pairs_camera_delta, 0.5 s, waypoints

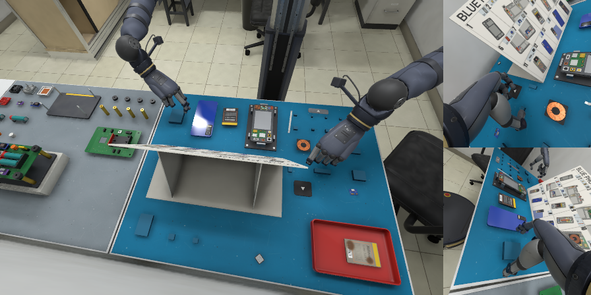R -171 -165 779, 6 49 87, 84 45 -31, 94, tips 15 -8 124, 24 101 126, 6 102 125, -10 40 66, -21 39 60. L 281 21 625, -2 46 89, 75 -58 32, 36, tips 15 -12 112, 15 -82 113, 6 -44 74, -10 -40 66, -21 -39 59. Base. Camera 649, -5 -49 -87

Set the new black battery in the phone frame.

R: position x=+0 y=+0 z=+0 grip=+1 thumb thumb_x=+0 thumb_y=-1 thumb_z=+0 index index_x=+0 index_y=+0 index_z=+0 ring ring_x=+0 ring_y=+0 ring_z=+0 little little_x=+0 little_y=+0 little_z=+0 | L: position x=-147 y=-111 z=+72 rotation rx=+1.9 ry=+15.6 rz=+25.5 grip=+1 thumb thumb_x=+0 thumb_y=+0 thumb_z=+1 index index_x=+0 index_y=+0 index_z=+0 middle middle_x=+0 middle_y=+0 middle_z=-1 ring ring_x=+0 ring_y=+0 ring_z=+0 little little_x=+0 little_y=+0 little_z=-1 | base forward=+0 left=+0 turn_left=+0.0
